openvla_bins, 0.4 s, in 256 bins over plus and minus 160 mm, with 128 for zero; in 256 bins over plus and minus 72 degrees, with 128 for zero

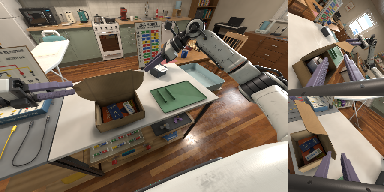R 19 -158 529, -69 37 62, 24 -70 68, 31. L -314 -32 410, 81 -21 55, 42 -47 -78, 50. Base. Head -17 46. Camera 520, 0 -70 -72

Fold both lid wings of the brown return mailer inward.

128 128 128 128 128 128 62 110 121 134 149 96 176 80 128 128 128 128 128
